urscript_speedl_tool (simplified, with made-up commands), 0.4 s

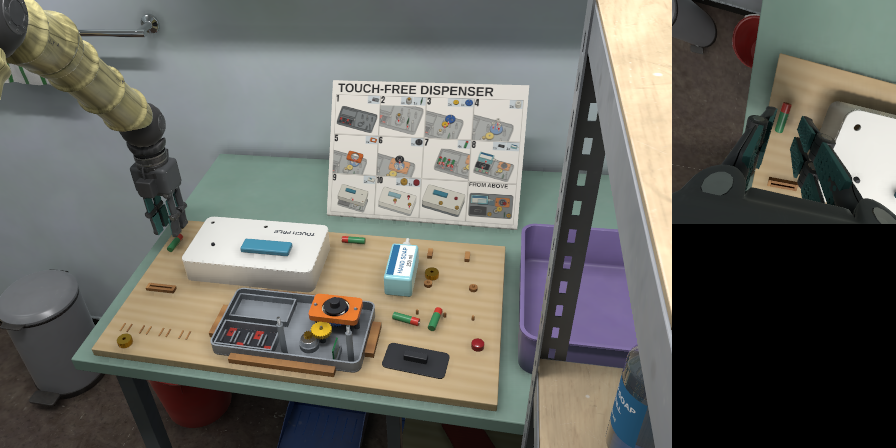R -416 784 1107, 0 100 -1, 96 -1 -28, 30. Base. Camera 866, -5 59 80, 100 8 0

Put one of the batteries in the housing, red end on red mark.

speedl(in_tool([0.003, -0.004, 0.024, 0.00, 0.01, 0.00]), a=5)
rq_move(186)
set_base([0.000, 0.000, 0.000])
